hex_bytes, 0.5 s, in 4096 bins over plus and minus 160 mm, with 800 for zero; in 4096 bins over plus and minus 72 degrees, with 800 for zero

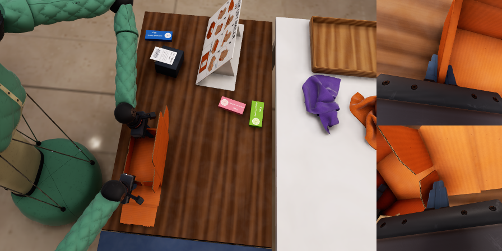R -224 1438 381, 20 91 35, -25 39 -88, 0. L -163 1454 626, 42 91 -5, -12 0 -99, 9. Base. Camera 1480, 0 91 42, 100 0 0

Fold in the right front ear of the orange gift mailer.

5C3542908800800800FFF7FE7FA7FD800800800FFF800800800
